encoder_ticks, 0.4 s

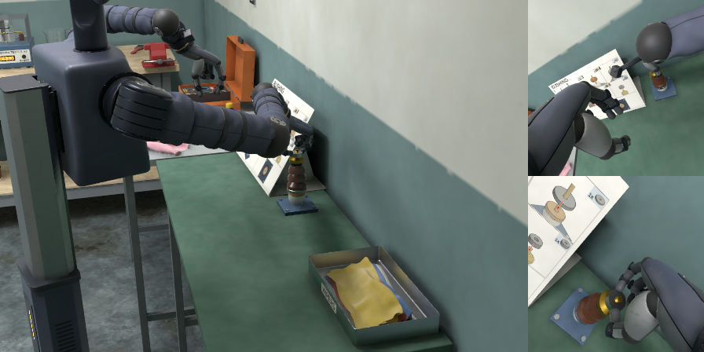R joints 68 -1 -75 67 29 -82 72, 633 76 166, 0 0 -100, 99 -10 0, 16, tips 13 25 107, 18 67 109, 6 45 62, -10 44 56, -22 42 51. L joints 117 64 -98 139 75 -80 77, 422 198 363, 0 -5 -100, -100 0 0, 33, tips 16 -22 125, 24 -71 126, 6 -71 126, -10 -40 66, -22 -39 59. Torso joints 817. Base. Camera -378 -1454 843, 47 80 -37, 86 -51 -2
2818,2036,1191,2810,2376,1120,2862,16,13,25,107,18,67,109,6,45,62,-10,44,56,-22,42,51,3380,2781,935,3625,2904,1134,2927,33,16,-22,125,24,-71,126,6,-71,126,-10,-40,66,-22,-39,59,817,0,0,2048

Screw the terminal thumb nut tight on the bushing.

2818,2033,1191,2807,2375,1118,2865,33,13,15,108,16,80,108,6,43,70,-10,42,59,-21,39,55,3380,2781,935,3625,2904,1134,2927,34,15,-22,125,24,-71,126,6,-71,126,-10,-40,66,-21,-39,59,817,0,0,2048
